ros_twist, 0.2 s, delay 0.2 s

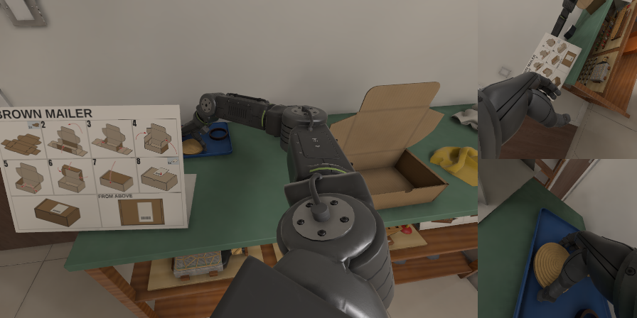R 571 -493 11, 0 0 -100, 95 31 0, 81, tips 12 -13 101, 17 92 101, 3 98 101, -11 99 97, -23 94 81. L 434 242 171, 25 -23 -94, -15 95 -27, 40, tips 12 -13 104, 17 -66 105, 3 -66 106, -11 -66 102, -23 -68 92. Base. Head -57 41. Camera 97 -70 494, 40 -63 -66, -84 -54 0

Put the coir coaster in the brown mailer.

right_twist: {linear: {x: 0.000, y: 0.000, z: 0.007}, angular: {x: 0.00, y: 0.00, z: 0.00}}
right_gripper: {position: 0.073}
right_thumb: {thumb_x: 0.000, thumb_y: 0.008, thumb_z: 0.001}
right_index: {index_x: 0.000, index_y: -0.008, index_z: 0.007}
right_middle: {middle_x: 0.000, middle_y: -0.010, middle_z: 0.005}
right_ring: {ring_x: 0.000, ring_y: -0.005, ring_z: 0.005}
right_little: {little_x: 0.000, little_y: 0.000, little_z: 0.000}
left_twist: {linear: {x: 0.001, y: 0.002, z: -0.001}, angular: {x: 0.00, y: 0.00, z: 0.00}}
left_gripper: {position: 0.040}
left_thumb: {thumb_x: 0.000, thumb_y: 0.000, thumb_z: 0.000}
left_index: {index_x: 0.000, index_y: 0.000, index_z: 0.000}
left_middle: {middle_x: 0.000, middle_y: 0.000, middle_z: 0.000}
left_ring: {ring_x: 0.000, ring_y: 0.000, ring_z: 0.000}
left_little: {little_x: 0.000, little_y: 0.000, little_z: 0.000}
cmd_vel: {linear: {x: 0.000, y: 0.000}, angular: {z: 0.00}}
head: {pan: 0.00, tilt: 0.00}
